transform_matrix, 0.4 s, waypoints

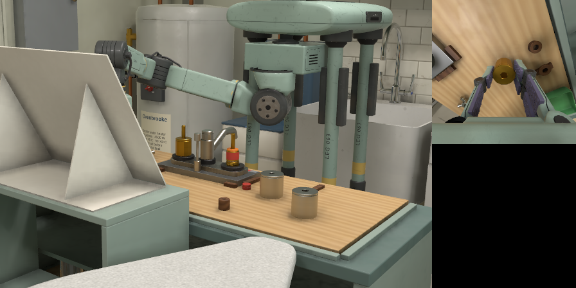R 708 -162 56, 0 0 -100, 84 -55 0, 39. Camera 1732 893 412, -79 -57 -22, -59 81 2
matrix: 0.546 0.838 0.001 0.708 0.838 -0.546 0.002 -0.162 0.002 -0.001 -1.000 0.056; gripper: 0.039

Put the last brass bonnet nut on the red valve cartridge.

matrix: 0.119 0.993 0.001 0.686 0.993 -0.119 0.003 -0.118 0.003 0.001 -1.000 0.118; gripper: 0.030
